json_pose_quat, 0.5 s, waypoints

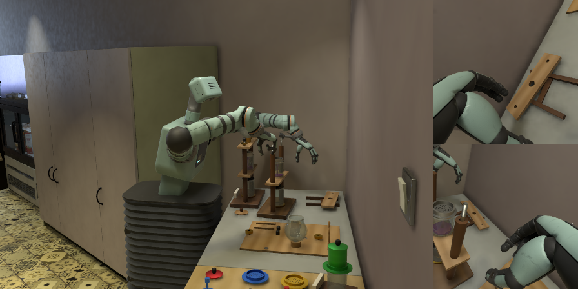R 450 -213 302, -10 34 -93, 94 33 2, 18, tips 13 18 104, 13 61 105, 5 36 62. L 593 174 179, -1 0 -100, -93 37 1, 68, tips 12 1 104, 18 -80 105, 4 -80 105. Base. Camera 626 -1990 697, -21 96 -20, 98 20 -3
{"right": {"position": [0.450, -0.213, 0.302], "rotation": [0.144, -0.568, -0.802, -0.112], "gripper": 0.018, "thumb": [0.013, 0.018, 0.104], "index": [0.013, 0.061, 0.105], "middle": [0.005, 0.036, 0.062]}, "left": {"position": [0.593, 0.174, 0.179], "rotation": [0.007, 0.560, -0.828, -0.003], "gripper": 0.068, "thumb": [0.012, 0.001, 0.104], "index": [0.018, -0.080, 0.105], "middle": [0.004, -0.080, 0.105]}, "base": [0.000, 0.000, 0.000]}

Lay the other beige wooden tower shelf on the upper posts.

{"right": {"position": [0.408, -0.348, 0.267], "rotation": [0.049, -0.592, -0.803, -0.040], "gripper": 0.019, "middle": [0.005, 0.036, 0.061]}, "left": {"position": [0.705, 0.094, 0.077], "rotation": [0.001, 0.639, -0.769, 0.000], "thumb": [0.012, 0.000, 0.104], "middle": [0.004, -0.081, 0.105]}}
